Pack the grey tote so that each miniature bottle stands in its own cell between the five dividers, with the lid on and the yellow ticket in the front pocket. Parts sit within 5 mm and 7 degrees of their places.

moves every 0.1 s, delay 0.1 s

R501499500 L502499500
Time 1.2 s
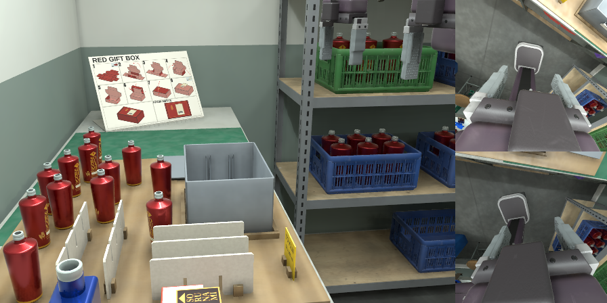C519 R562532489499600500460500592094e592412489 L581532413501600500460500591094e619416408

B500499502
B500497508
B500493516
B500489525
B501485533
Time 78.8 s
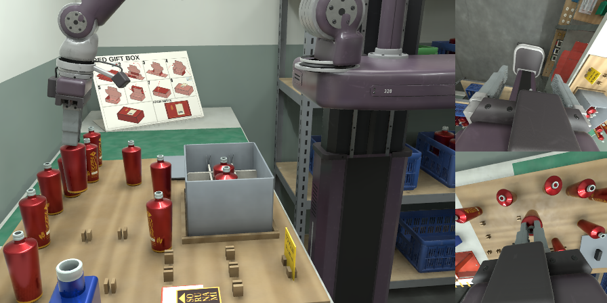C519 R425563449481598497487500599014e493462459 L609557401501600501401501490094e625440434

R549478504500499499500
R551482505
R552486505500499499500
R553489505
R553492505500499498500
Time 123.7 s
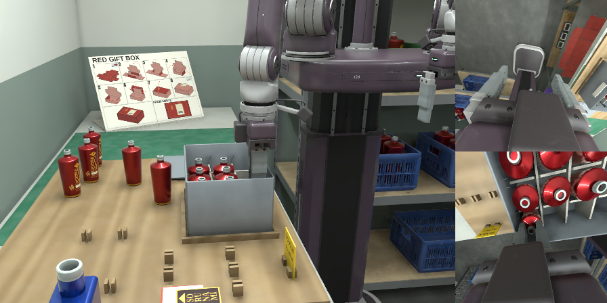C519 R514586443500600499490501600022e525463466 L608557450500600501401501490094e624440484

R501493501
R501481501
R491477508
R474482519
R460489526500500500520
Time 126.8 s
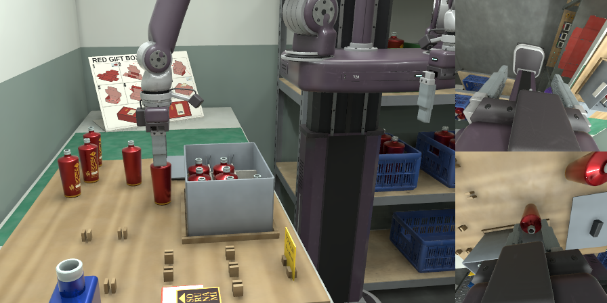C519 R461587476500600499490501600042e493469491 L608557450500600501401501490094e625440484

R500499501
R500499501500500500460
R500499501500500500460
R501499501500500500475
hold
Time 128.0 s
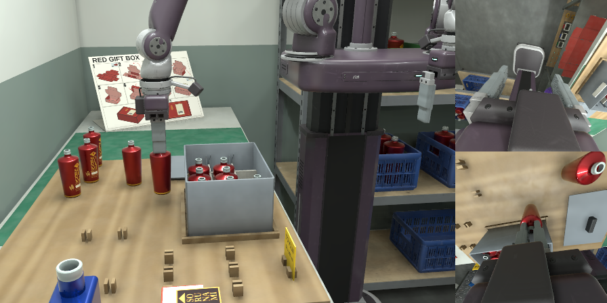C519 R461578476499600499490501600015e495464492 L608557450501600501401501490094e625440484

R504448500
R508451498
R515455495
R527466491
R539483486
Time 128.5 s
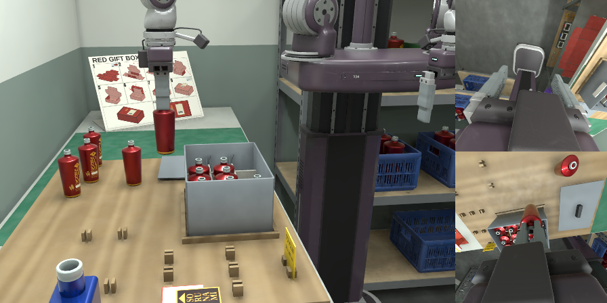C519 R466553475499600499490501600014e508447497 L608557450501600501401501490094e625440484

R547495483
R549499482
R550499483
R550499483
R549498483
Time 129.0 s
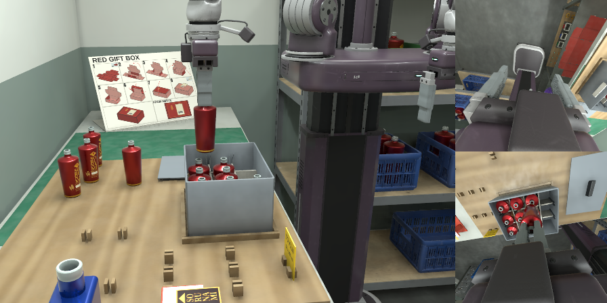C519 R492551464499600500490500600014e526440494 L608557450501600501401501490094e624441484

R549499483
R544499485
R535499489
R523499493
R511499497
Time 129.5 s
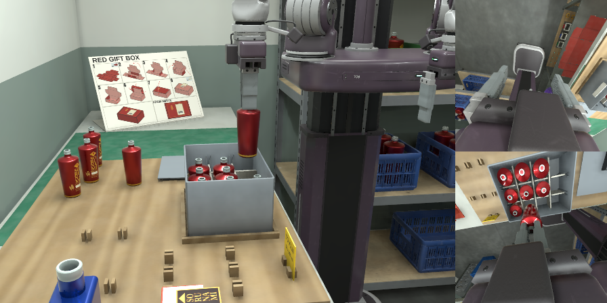C519 R512551457499600500490500600014e535438493 L608557450501600501401501490094e624441484

hold
hold
hold
hold
R501509501
R500521501
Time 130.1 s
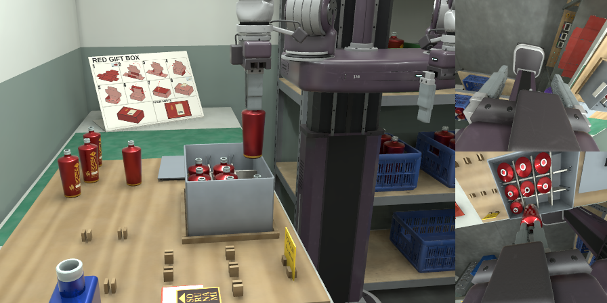C519 R513551457500600499490501600014e535438493 L608557450501600501401501490094e624441484

R500534501
R501541501
R501545501
R502544502
R502539502
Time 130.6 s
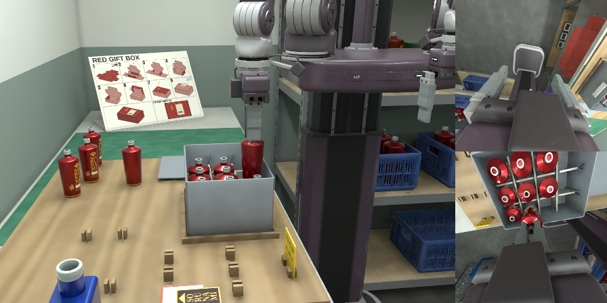C519 R512570457500600500490500600014e527449481 L608557450500600500401501490094e624440484

R502530502
R501521502
R501514502
R501507501
hold
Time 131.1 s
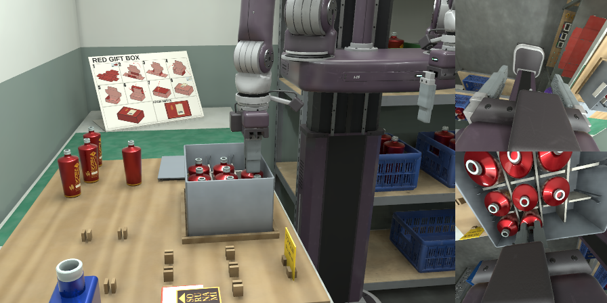C519 R512585457500600499490501600014e522461472 L608557450500600501401501490094e624440484

hold
hold
hold
R501499501499500500515
R501499501499500500507
hold
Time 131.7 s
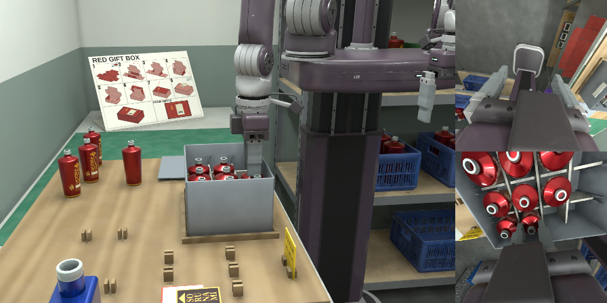C519 R513586457500600499490501599029e522461472 L608557450500600501401501490094e624440484

hold
R500492501
R499481502
R490477509
R473483519
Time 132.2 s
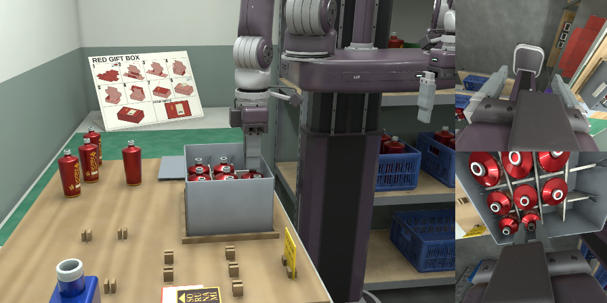C519 R511580458500600498490502599021e522456476 L608557450500600501401501490094e624440484

R460491528501500500520
R454495530
R453497531
R454497532
R455497532
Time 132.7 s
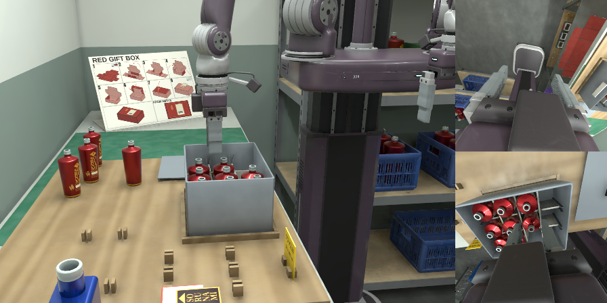C519 R490578471501600498490502599041e512455486 L608557450500600501401501490094e624441484

R454498531
R454499531
R454499531
R453499532
R453499531
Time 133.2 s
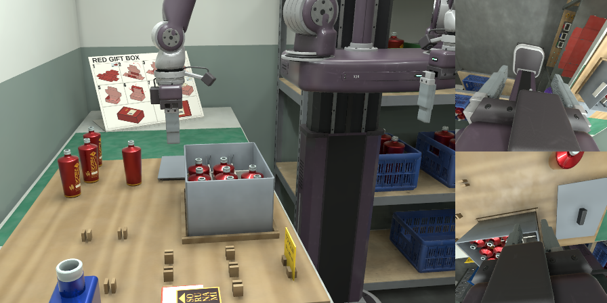C519 R465577487500600499490501599041e499458498 L608557450500600501401500490094e625440484

R454499531
R455499531
R459499529
R467499523
R478499515
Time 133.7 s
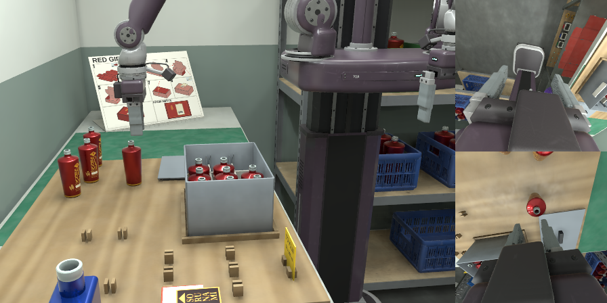C519 R442577502500600499490501599041e488466508 L608557450500600500401500490094e625440484

hold
hold
hold
hold
R500500501
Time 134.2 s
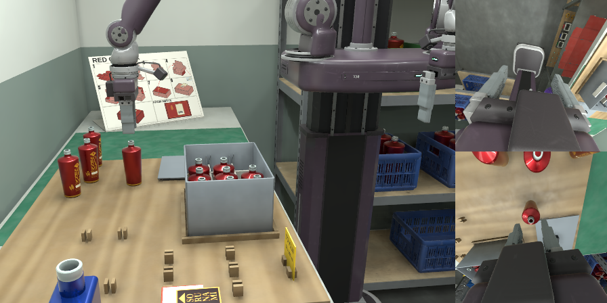C519 R438577504500600499490501599041e486468510 L608557450500600501401500490094e625440484

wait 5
R501499500
hold
hold
R501499500
hold
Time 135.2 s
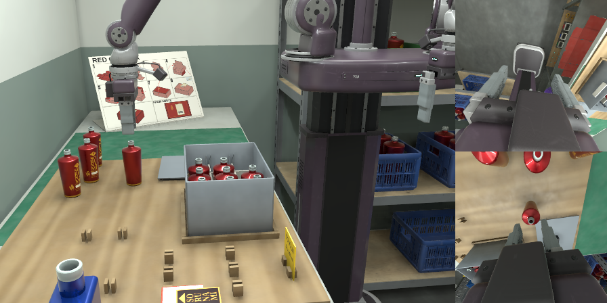C519 R438577504500600499490501599041e486469510 L608557450500600500401501490094e625440484

R501500500
R501507500
R501515500
R501519500
R502518500
R501514500
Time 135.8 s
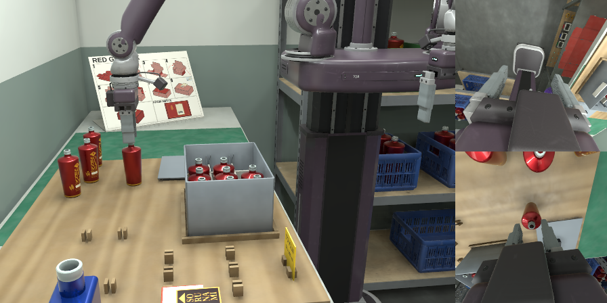C519 R438584504500600499490501599041e484473510 L608557450500600500401501490094e625440484

R501509500
hold
hold
hold
R501499501500500501460
R501500501500500500460
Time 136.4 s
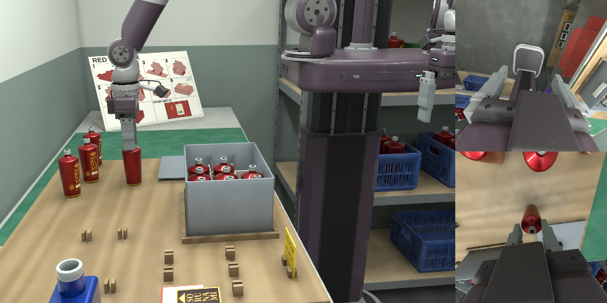C519 R438587504499600499490501599041e482476509 L608557450500600500401501490094e625440484

R502499500500500500469
R502499500
hold
R501498501
R501491501
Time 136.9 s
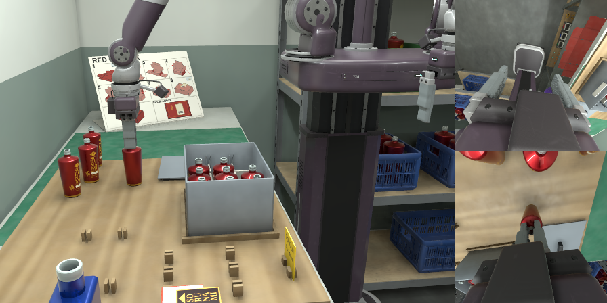C519 R438587504499600499490500599014e483476509 L608557450501600500401501490094e625440484

R502480500
R506466499
R511454498
R519450496
R527452493
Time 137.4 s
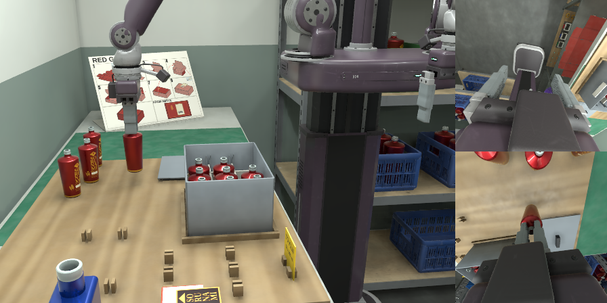C519 R440575504499600499490500599014e488466510 L608557450501600501401501490094e625440484

R535458491
R542465490
R547474488
R551481487
R553487487
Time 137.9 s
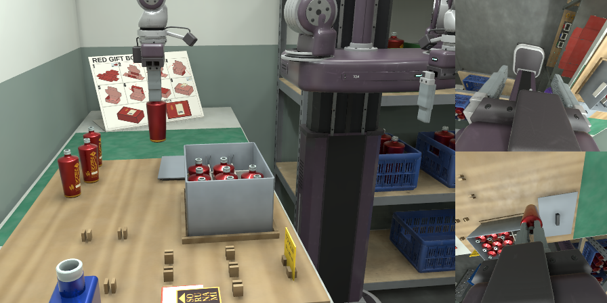C519 R459555498498600500490500599014e507447508 L608557450501600501401501490094e625440484

R554492486
R554496486
R555497486
R555498486e526486497 Le500500500
R554499486e522486496
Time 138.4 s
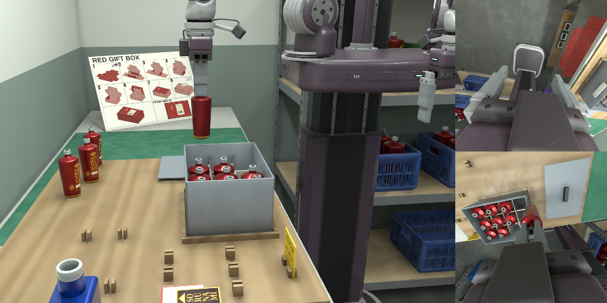C519 R487551491498600500490500600014e526438507 L608557450501600501401501490094e624441484

R549499488e520489498 Le499499499
R540499490
R527499494
R513499498
hold
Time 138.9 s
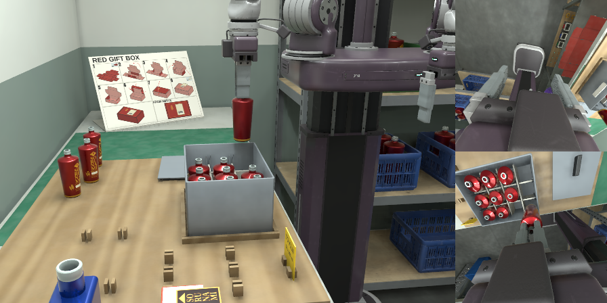C519 R509551485499600500490500599014e536433506 L608557450501600501401501490094e624440484

hold
hold
hold
hold
R501509501
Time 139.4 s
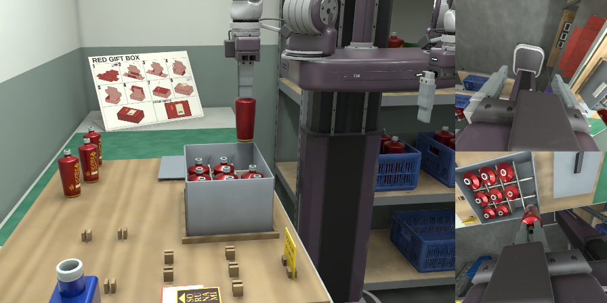C519 R509551485499600499490501599014e537433506 L608557450501600501401501490094e624440484

R500522500
R500534500
R500541500
R501545501
R501545501e474538481 Le500500501
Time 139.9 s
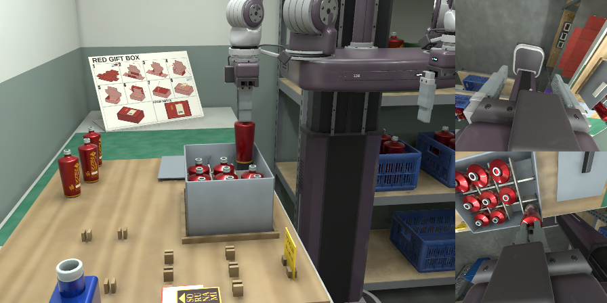C519 R509567485500600500490500600014e525441497 L608557450500600500401500490094e624440484

R502538501e489537492 Le500501501
R502530501e498531499 Le499501501
R502521501e501522502 Le500500500
R502514502e500515501
R501506501e500507502 Le500501500
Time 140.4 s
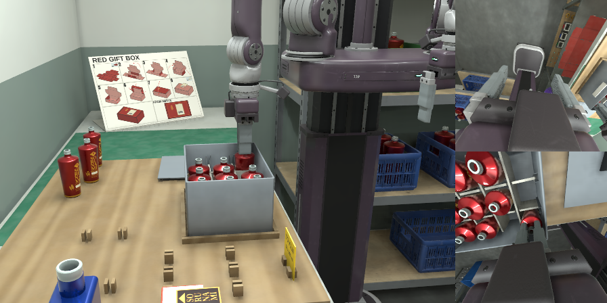C519 R509585485499600499490500600014e518458492 L608557450500600500401500490094e625440484

Re500502501
hold
hold
hold
R501499501499500500514
R501499501499500500507
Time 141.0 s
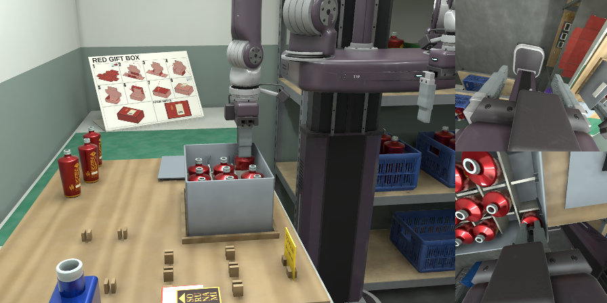C519 R509586485499600499490500600014e518460492 L608557450501600501401501490094e624441484

hold
hold
R500492501e499493501 Le500500500
R498480501
R487475504
